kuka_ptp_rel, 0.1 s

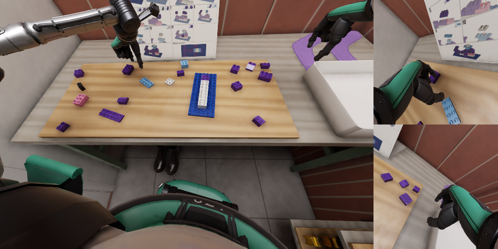R joints 64 40 -30 92 47 -86 17, 629 -254 161, 1 0 -100, 99 15 1, 32, tips 15 14 124, 15 79 125, 6 43 74, -10 40 66, -21 39 60. L joints 98 61 -94 100 52 -92 100, 563 365 79, 0 0 -100, -50 -87 0, 32, tips 15 -15 124, 15 -79 125, 6 -44 74, -10 -40 66, -22 -39 60. Torso joints 211. Base. Camera 140 19 422, 46 16 -87, 25 -97 -4

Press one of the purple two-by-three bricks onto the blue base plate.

R: GRIP(31.8)
L: PTP_REL {A1 -0.41, A2 -0.85, A3 0.41, A4 -2.47, A5 0.48, A6 -1.20, A7 2.11}
L: GRIP(32.2)
